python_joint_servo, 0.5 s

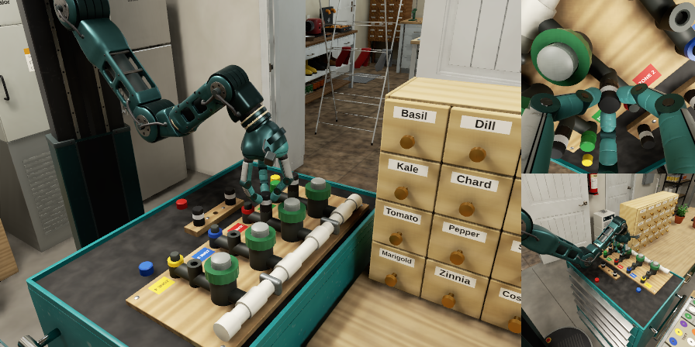R joints -14 36 87 9 -84 168, 596 153 83, 0 0 -100, -87 -48 0, 19, tips 0 -17 151, 17 10 152, -14 8 151. Torso joints 791. Base. Camera 1226 -330 504, -72 54 -42, 61 79 -4
arm.servo_j([-0.253, 0.634, 1.516, 0.165, -1.465, 2.930])
arm.gripper.move(0.019)
arm.move_thumb(0.000, -0.017, 0.151)
arm.move_index(0.017, 0.010, 0.152)
arm.move_middle(-0.014, 0.008, 0.151)
torso.move(0.791)
base.move(0.000, 0.000, 0.000)

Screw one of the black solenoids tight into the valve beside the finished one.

arm.servo_j([-0.253, 0.633, 1.522, 0.148, -1.467, 2.952])
arm.gripper.move(0.020)
arm.move_thumb(0.000, -0.018, 0.151)
arm.move_index(0.018, 0.011, 0.152)
arm.move_middle(-0.015, 0.008, 0.151)
